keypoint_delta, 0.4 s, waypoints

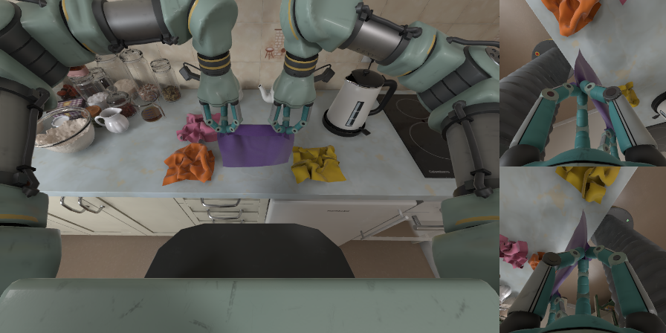R 94 334 356, 0 100 0, -2 0 -100, 1, tips 0 -4 146, 7 8 146, -9 6 143. L -66 334 359, 0 100 0, 2 0 100, 0, tips 0 3 146, 0 -10 144, -10 -7 144. Base. Head 0 55. Camera 1490, 0 82 57, 100 0 0

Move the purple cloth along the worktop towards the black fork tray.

R500472492502500537500500460t500531475i464476463m530482472 L499473492502500544500500456t500467473i471526466m534521468 B500500500 E501499
